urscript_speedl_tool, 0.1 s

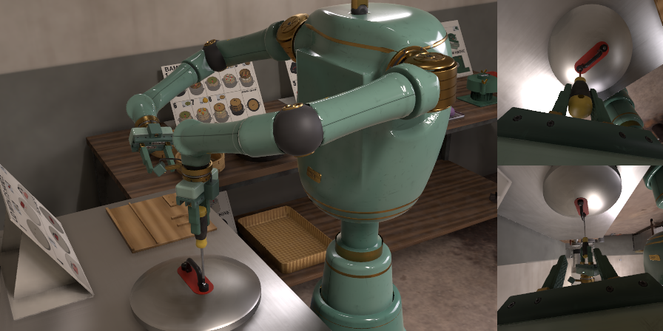R -249 645 1437, 31 48 -82, 89 16 44, 50. L -132 684 1201, -1 100 1, 42 0 91, 33. Base. Camera 913, -1 41 91, 100 3 0

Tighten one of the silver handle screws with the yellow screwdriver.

speedl(in_tool([0.000, 0.000, 0.000, 0.00, 0.00, 0.00]), a=5) # right
rq_move(140) # right
speedl(in_tool([0.009, 0.001, -0.001, 0.00, -0.03, -2.14]), a=5) # left
rq_move(255) # left
set_base([0.000, 0.000, 0.00])
